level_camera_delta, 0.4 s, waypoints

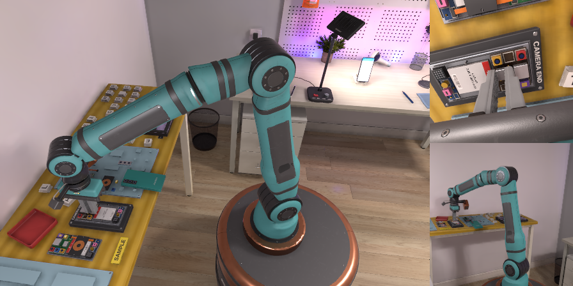R -374 773 550, 0 100 0, -99 0 13, 11. Camera 809, 0 67 74, 100 0 0

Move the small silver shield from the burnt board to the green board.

R500496501500500500498
